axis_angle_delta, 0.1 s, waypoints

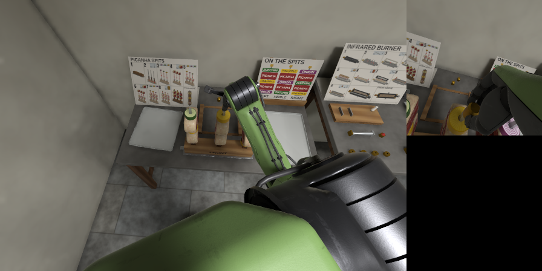R 466 -273 435, 14 13 -98, 71 -70 1, 17, tips 15 32 124, 23 64 125, 6 64 125, -10 43 56. Base. Camera 108 -28 954, 46 -20 -87, -40 -92 0

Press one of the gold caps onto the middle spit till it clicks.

position: 0.2 0.0 0.0; rotation: -0.13 0.41 0.91 0.9; gripper: 0.2; thumb: 0.1 0.9 -0.2; index: -0.1 -0.4 -0.2; middle: 0.1 -0.4 -0.2; ring: 0.0 -0.1 0.0
base: -0.1 0.0 -0.1
